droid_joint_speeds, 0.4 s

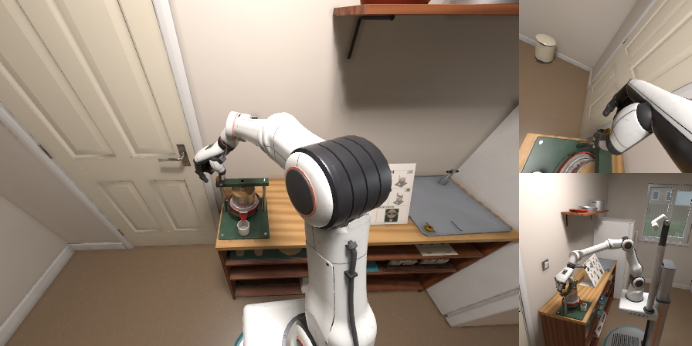R joints -18 15 95 21 57 -84, 597 298 251, 1 -1 -100, 39 92 0, 27, tips 23 33 177, 22 101 178, 9 62 105, -14 57 94, -30 56 84. Torso joints 519. Base. Camera 26 151 774, 75 -7 -65, -9 -100 0

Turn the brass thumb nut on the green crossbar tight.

[0.20, 0.00, 0.00, 0.01, 0.14, -0.24, 0.80, -0.008, -0.008, 0.002, 0.000, 0.000, 0.000, 0.000, 0.000, 0.000, 0.000, 0.000, 0.000, 0.000, 0.000, 0.000, 0.000, 0.000, 0.001, 0.002]
